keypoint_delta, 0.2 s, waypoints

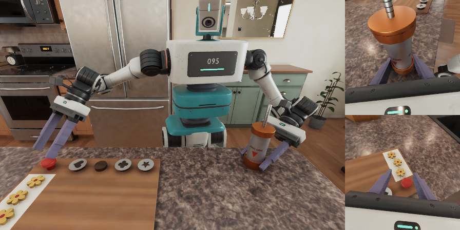R -385 315 393, -38 69 -61, -84 1 54, 69. L 280 390 434, -71 61 -36, -45 0 90, 65. Base. Camera 411, 0 45 89, 100 0 0

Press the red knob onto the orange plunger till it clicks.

R491516526499492493497492491 L500500500505500491496500509 B500500500
